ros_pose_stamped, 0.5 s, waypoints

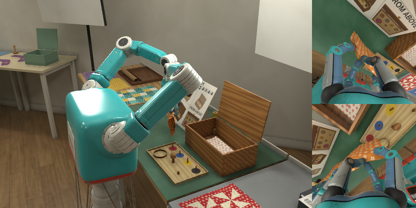R 384 -14 205, 1 0 -100, -99 14 -1, 0, tips 0 -3 121, 38 0 124, 0 10 120, -76 0 122. L 433 129 205, 0 0 -100, 99 -14 0, 0, tips 0 -2 121, 37 0 123, 0 -15 121, -75 0 122. Base. Camera -204 -1202 825, 35 84 -40, 92 -40 -3
right_pose: {position: {x: 0.3842, y: -0.0143, z: 0.2046}, orientation: {x: -0.656, y: 0.754, z: 0.000, w: 0.004}}
right_gripper: {position: 0.0000}
right_thumb: {thumb_x: 0.0000, thumb_y: -0.0034, thumb_z: 0.1208}
right_index: {index_x: 0.0377, index_y: 0.0000, index_z: 0.1238}
right_middle: {middle_x: 0.0000, middle_y: 0.0096, middle_z: 0.1202}
right_ring: {ring_x: -0.0756, ring_y: 0.0000, ring_z: 0.1218}
left_pose: {position: {x: 0.4334, y: 0.1289, z: 0.2046}, orientation: {x: -0.757, y: -0.654, z: -0.002, w: 0.001}}
left_gripper: {position: 0.0000}
left_thumb: {thumb_x: 0.0000, thumb_y: -0.0021, thumb_z: 0.1209}
left_index: {index_x: 0.0370, index_y: 0.0000, index_z: 0.1233}
left_middle: {middle_x: 0.0000, middle_y: -0.0151, middle_z: 0.1206}
left_ring: {ring_x: -0.0755, ring_y: 0.0000, ring_z: 0.1220}
base: {forward: 0.0000, left: 0.0000, turn_left: 0.000}

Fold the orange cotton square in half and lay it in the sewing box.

right_pose: {position: {x: 0.3850, y: -0.0134, z: 0.2043}, orientation: {x: -0.656, y: 0.754, z: -0.001, w: 0.003}}
right_thumb: {thumb_x: 0.0000, thumb_y: 0.0054, thumb_z: 0.1151}
right_index: {index_x: 0.0371, index_y: 0.0000, index_z: 0.1237}
right_middle: {middle_x: 0.0000, middle_y: -0.0040, middle_z: 0.1121}
right_ring: {ring_x: -0.0756, ring_y: 0.0000, ring_z: 0.1219}
left_pose: {position: {x: 0.4341, y: 0.1295, z: 0.2043}, orientation: {x: -0.757, y: -0.654, z: -0.002, w: 0.000}}
left_thumb: {thumb_x: 0.0000, thumb_y: -0.0116, thumb_z: 0.1143}
left_index: {index_x: 0.0375, index_y: 0.0000, index_z: 0.1236}
left_middle: {middle_x: 0.0000, middle_y: -0.0013, middle_z: 0.1133}
base: {forward: -0.0046, left: 0.0063, turn_left: -0.114}
